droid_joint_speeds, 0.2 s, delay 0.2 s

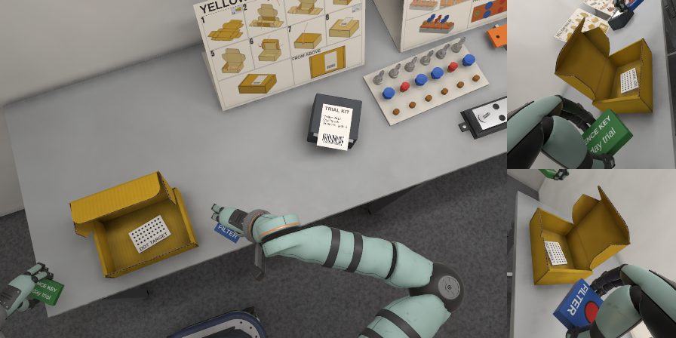R joints 41 80 -31 132 91 -68 41, 419 -211 1002, 4 3 -100, 77 64 5, 51, tips 13 8 105, 17 71 105, 4 72 105. L joints 30 57 -10 131 96 -97 42, 421 210 1003, 4 -4 -100, -76 64 -5, 40, tips 13 -13 104, 18 -66 106, 3 -66 105. Torso joints 260. Base. Camera 271 -212 1932, 26 -9 -96, -32 -95 0

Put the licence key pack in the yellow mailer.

[0.18, -0.22, -0.22, 0.12, -0.34, -0.29, 0.65, 0.55, 0.000, 0.000, 0.000, 0.000, 0.000, 0.000, 0.000, 0.000, 0.000, -0.01, 0.00, 0.01, -0.01, 0.00, 0.00, -0.01, 0.69, 0.000, 0.000, 0.000, 0.000, 0.000, 0.000, 0.000, 0.000, 0.000, 0.000, 0.000, 0.000, 0.00]
